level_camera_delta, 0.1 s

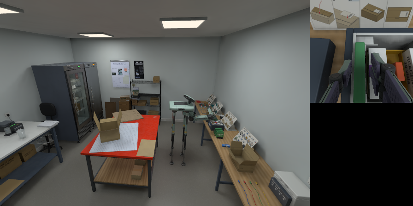R 1254 1269 2691, 59 81 -5, -10 1 -99, 33. Base. Camera 2255, 0 33 94, 100 0 0

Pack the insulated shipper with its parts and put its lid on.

R495460474499500498511 B500500500
